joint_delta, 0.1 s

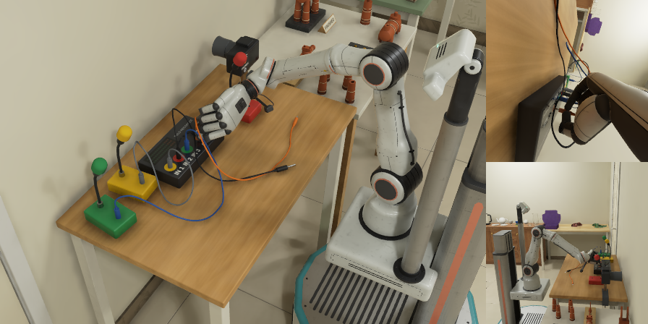R joints 12 11 112 57 82 146, 666 124 81, 81 39 -43, -42 91 4, 0, tips 24 53 155, 26 77 157, 9 64 89, -14 61 79, -31 59 72. Torso joints 246. Base. Camera -146 1281 1266, 35 -64 -69, -88 -48 0

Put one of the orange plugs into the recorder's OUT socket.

R497502500503496500500t500506497i501494497m500500500r499500500l501500501 B500500500
